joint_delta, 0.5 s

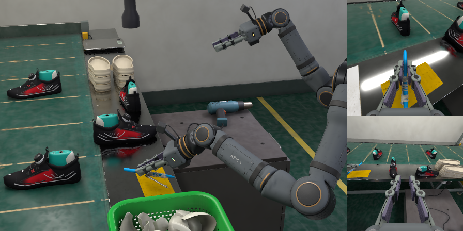R joints 32 10 112 46 -82 -22, 628 -112 289, 70 60 -39, 67 -75 3, 22. L joints -3 41 111 9 -57 -136, 582 413 65, 78 26 -57, 36 -93 7, 8. Torso joints 629. Camera -184 1425 823, 50 -76 -42, -84 -55 0

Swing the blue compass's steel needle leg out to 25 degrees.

R500499500499499500500 L473530445479512468492
